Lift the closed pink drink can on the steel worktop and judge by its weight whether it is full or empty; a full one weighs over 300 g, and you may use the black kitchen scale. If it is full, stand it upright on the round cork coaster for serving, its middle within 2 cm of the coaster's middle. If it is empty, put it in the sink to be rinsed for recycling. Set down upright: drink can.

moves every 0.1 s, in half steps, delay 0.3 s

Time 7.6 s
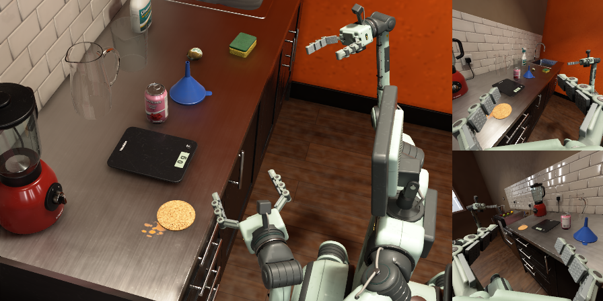C545 R577752602421507440447542574116e643829623 L518741468473507596591470528116e538819385

hold
R487502498
R466506495
R441512492
R416514491
R403516487
R397518486
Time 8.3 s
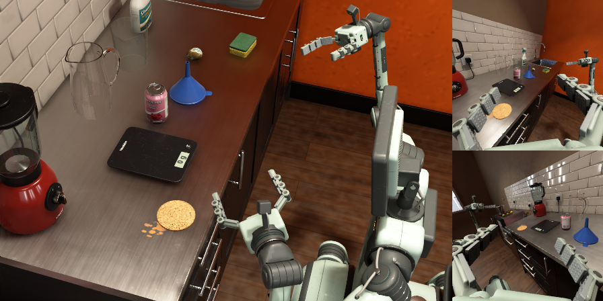C545 R569753601421507439447542574116e643829623 L518741468473507596591470528116e538819385

R396520487
R394518488
R396516487
R398518488
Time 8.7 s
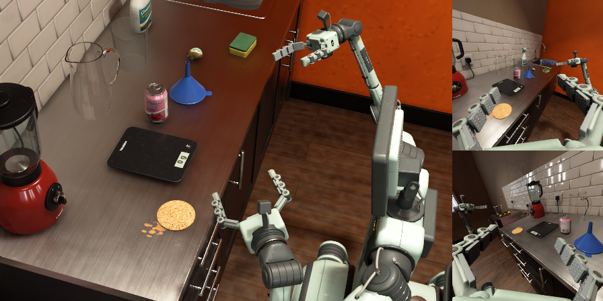C545 R547757598421508439447542574116e642823626 L518741468473507596591470528116e538819385

R406518493502506499500e457468510
R414516495506512491500e439482507
R419514491510516486500
R422514492518522479500
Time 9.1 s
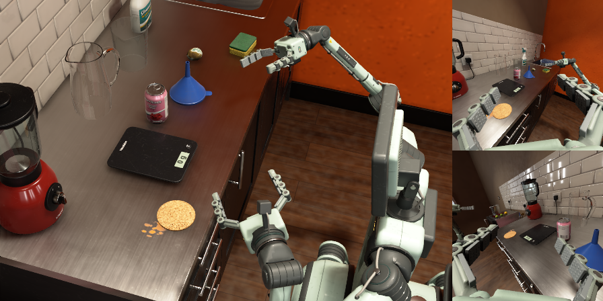C545 R524761595420509440448542575116e637812629 L518741468473507596591470528116e538819385

R425516493523530472500
R426514494525536468500
R424514495527538464500
R421514495529540463500
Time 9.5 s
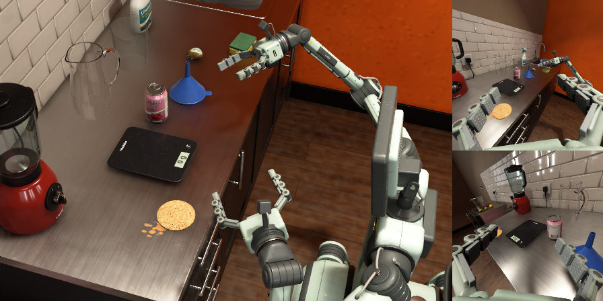C545 R509765593416525452463539584116e624809630 L518741468473507596591471528116e538819385

R421514495530540465500
R421514495528538466500
R421514495528538466500
R432510493524532471500
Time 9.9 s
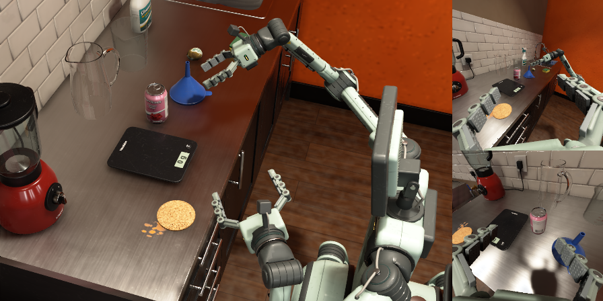C545 R492768592418555484498525597116e601797625 L518741468473507596591470528116e538819385

R451506493516522481500
R473504498511512491500
R488502500505506497500
hold
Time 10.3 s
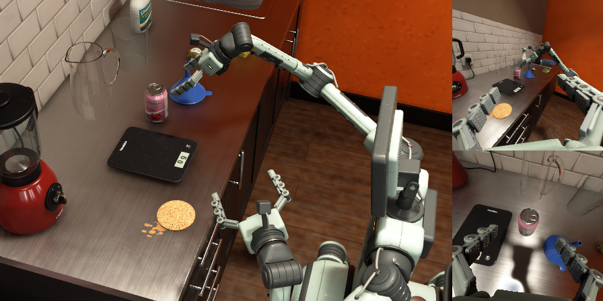C545 R476771590433573514525504597116e578782611 L518741468473507596591470528116e538819385

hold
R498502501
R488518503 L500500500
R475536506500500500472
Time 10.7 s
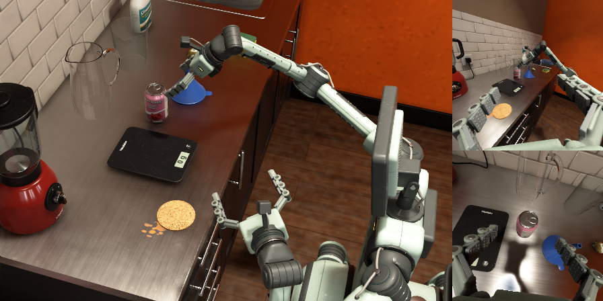C545 R474772590436575519529500596116e573779606 L518741468473507596591470528116e538819385

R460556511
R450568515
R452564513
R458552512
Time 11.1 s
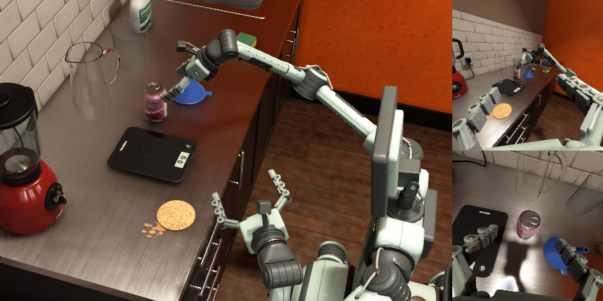C545 R470777591436574519529500596116e573781606 L518741468473507596591470528116e538819385

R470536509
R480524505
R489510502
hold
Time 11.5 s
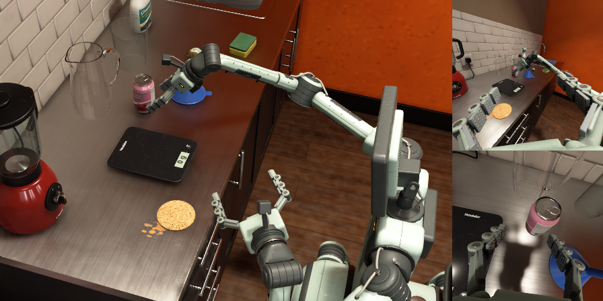C545 R460790594436575519529500596088e570786604 L518741468473507596591470528116e538819385

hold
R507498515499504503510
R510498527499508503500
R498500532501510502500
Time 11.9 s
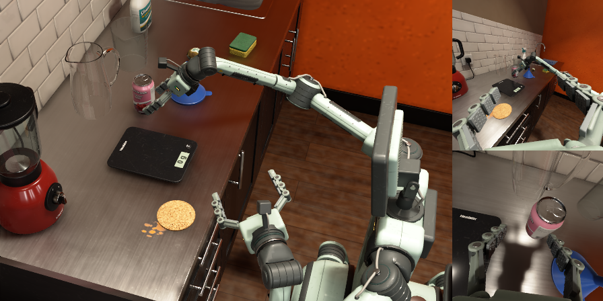C545 R458793595436574519529500596088e569788603 L518741468473507596591470528116e538819385

R481500530501510502500
R461500529501508502500
R452500525501506502500
R459500518
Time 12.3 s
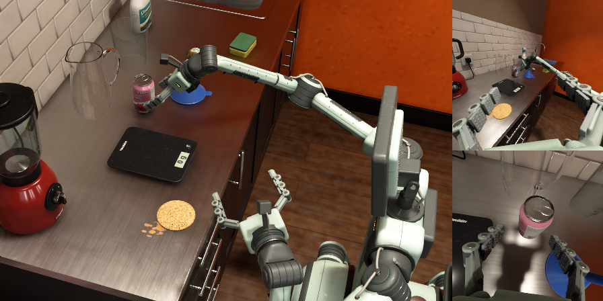C545 R457792601436573524535500594098e569787604 L518741468473507596591470528116e538819385

R471500511
R485500507
hold
R500498500
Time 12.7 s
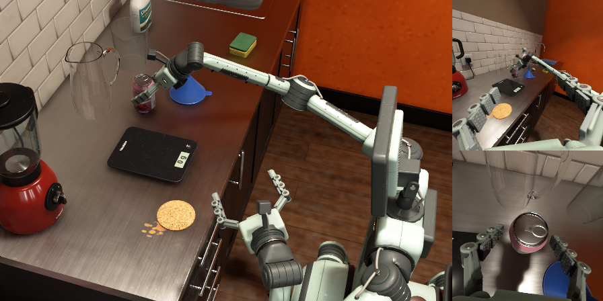C545 R449793605437573526538500593098e564785598 L518741468473507596591470528116e538819385

hold
R500500500500500500462
hold
hold
hold
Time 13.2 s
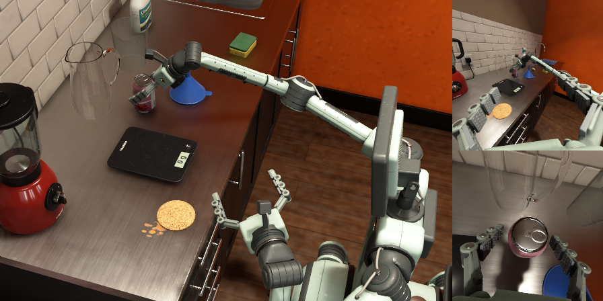C545 R448793606437573526538500593098e563784596 L518741468473507596591470528116e538819385

hold
hold
hold
hold
hold
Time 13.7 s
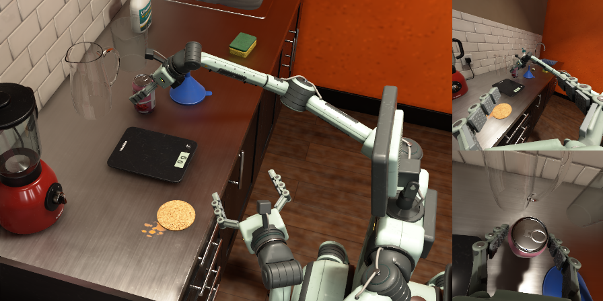C545 R448793606437573526538500593075e563784596 L518741468473507596591470528116e538819385

hold
R500498500500500500494
R500482500
R501460494500498500500
R506434472501492502500
R512426450501488502500
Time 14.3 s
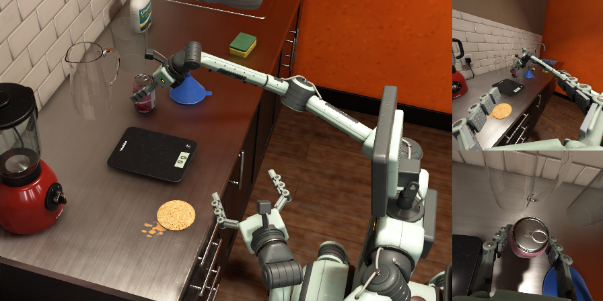C545 R448792606437573526538500593064e563784596 L518741468473507596591470528116e538819385

R516444424501486502500
R521474402500484500500
R523492394500482500500
R523498394499482498500
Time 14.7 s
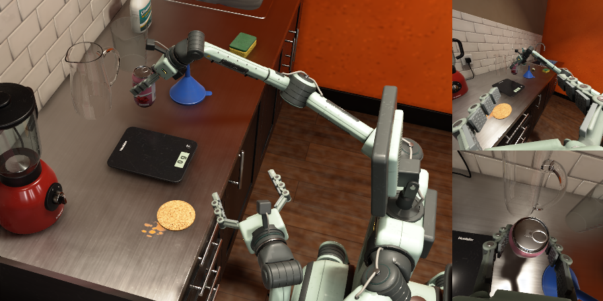C545 R449779598435572522532500595064e562778594 L518741468473507596591470528116e538819385

R524500391499482498500
R524502391500480500500
R522514399498482501500
R519528413497486499500
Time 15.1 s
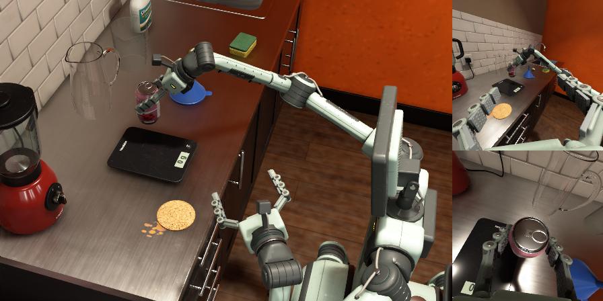C545 R454778575432572513519500598064e562779594 L518741468473507596591470528116e538819385

R511536446499490498500
R505536478e497530502
R501524497e500522504
hold
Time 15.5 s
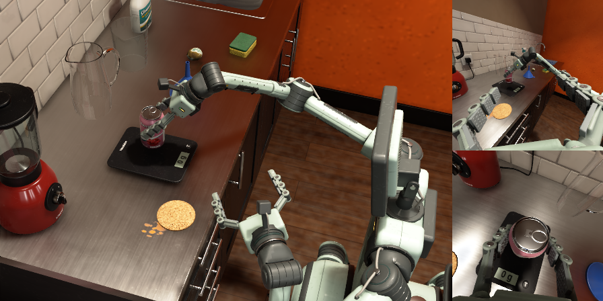C545 R459783553431572505506500600064e561783593 L518741468473507596591470528116e538819385

hold
R502496499
hold
hold
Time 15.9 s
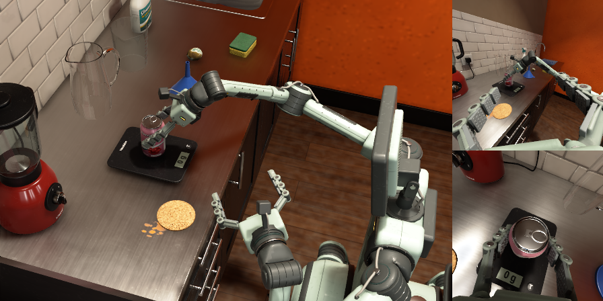C545 R459786553431573504506500600064e560786593 L518741468473507596591470528116e538819385

R500500500
R500504500
R500508500
R500508500
R500506500500498500512
hold
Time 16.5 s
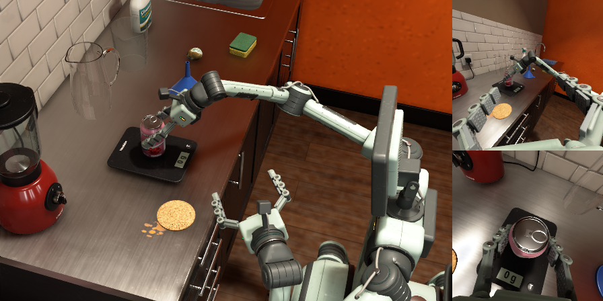C545 R459787553431573504506500600064e560786593 L518741468473507596591470528116e538819385

R502502499500500500500
hold
hold
hold
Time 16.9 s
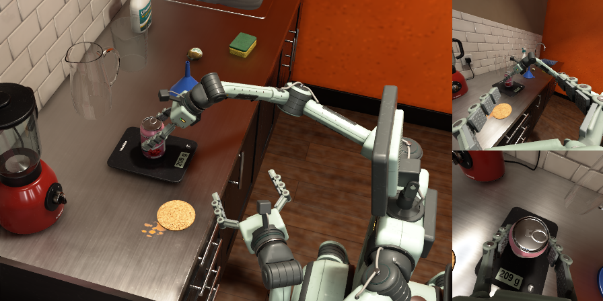C545 R459788553431572503505500600065e561787593 L518741468473507596591470528116e538819385

hold
hold
R500500500500500500482
hold
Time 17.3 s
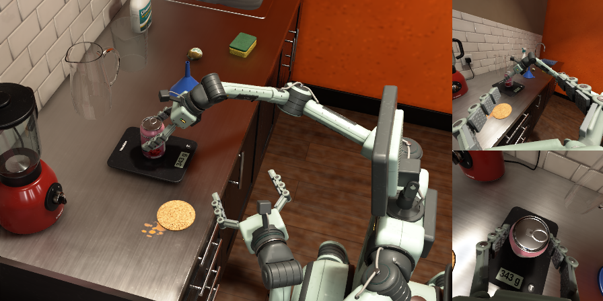C545 R459788553431572504505500600076e561787594 L518741468473507596591470528116e538819385

hold
hold
hold
hold
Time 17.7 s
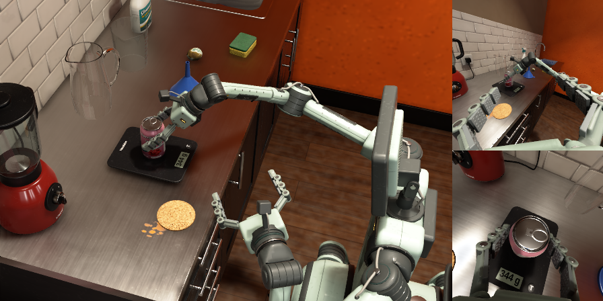C545 R459788553431572504505500600076e561787594 L518741468473507596591470528116e538819385

hold
hold
R500492500500500500493
R500476500
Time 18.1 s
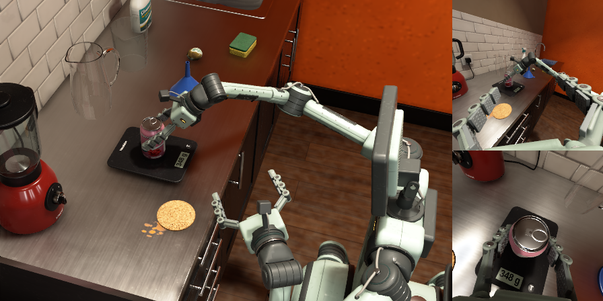C545 R459788553431572504505500600064e561787594 L518741468473507596591470528116e538819385

R505458485500498500500
R515448463500494500500
R523456439501490502500
R529474418501486502504
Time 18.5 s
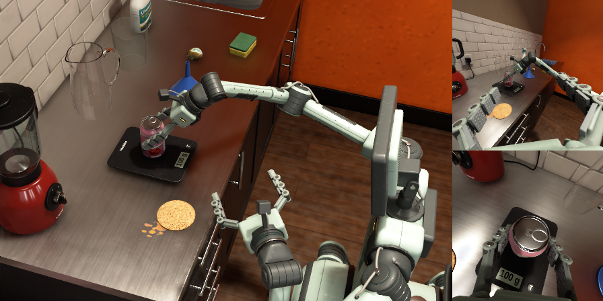C545 R459787553431573504505500600064e560786593 L518741468473507596591470528116e538819385

R531488410500484500500
R532496407500484500500
R532498407500484500500
R533498406499484498500
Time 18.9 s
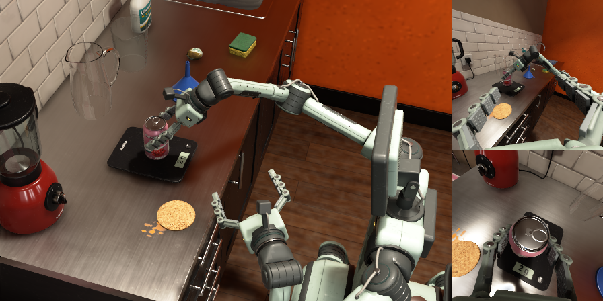C545 R464778540431572499498500600064e558781589 L518741468473507596591470528116e538819385

R533500409499484498500
R533504409498484501500
R529518418498486501500
R524540436500488500500
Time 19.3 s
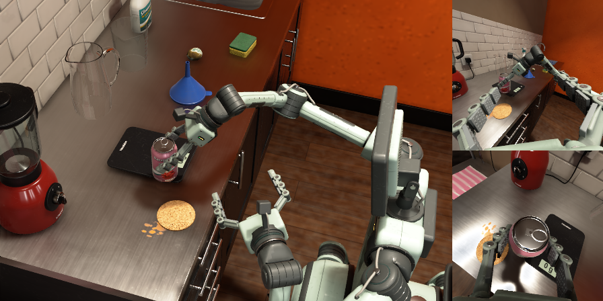C545 R471778520432573491486500599064e555780582 L518741468473507596591470528116e538819385

R513548461500490500500
R506542482
R502526496
R500510500500498500500
